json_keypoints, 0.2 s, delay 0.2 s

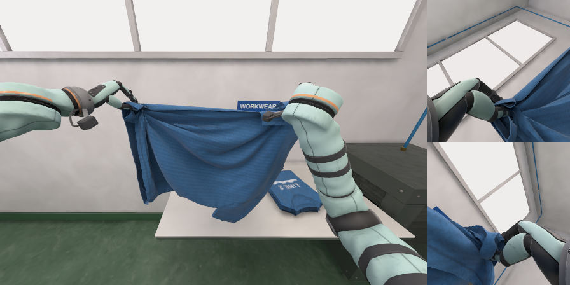R 541 -260 652, 71 -41 -57, 50 -28 82, 0, tips 9 29 105, 18 41 105, 3 42 107. L 537 235 656, 75 -34 -57, -52 23 -82, 0, tips 12 -29 105, 18 -41 105, 3 -42 107. Base. Head 0 22. Camera 102 1 724, 91 0 -40, 0 -100 0
{"right": {"points": [455.5, -211.3, 720.7, 536.0, -257.3, 643.9, 546.0, -262.8, 660.3], "thumb": [9.3, 28.8, 104.6], "index": [18.2, 40.7, 105.1], "middle": [2.7, 42.2, 107.3]}, "left": {"points": [447.3, 276.4, 724.1, 532.0, 237.5, 647.9, 542.3, 232.9, 664.4], "thumb": [12.3, -29.3, 105.2], "index": [17.7, -41.3, 105.2], "middle": [3.5, -41.7, 106.6]}, "base": [0.0, 0.0, 0.000], "head": [-0.002, 0.385]}

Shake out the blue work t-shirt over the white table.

{"right": {"points": [448.8, -214.3, 695.3, 528.2, -254.9, 614.4, 539.2, -260.2, 630.3], "thumb": [19.6, 72.4, 76.8], "index": [13.4, 11.8, 84.7], "middle": [5.6, 23.2, 94.3]}, "left": {"points": [442.0, 274.0, 697.6, 524.7, 239.9, 617.0, 535.9, 235.3, 632.9], "thumb": [20.0, -74.3, 75.4], "index": [13.4, -12.6, 85.5], "middle": [4.9, -23.7, 94.7]}, "head": [-0.003, 0.387]}
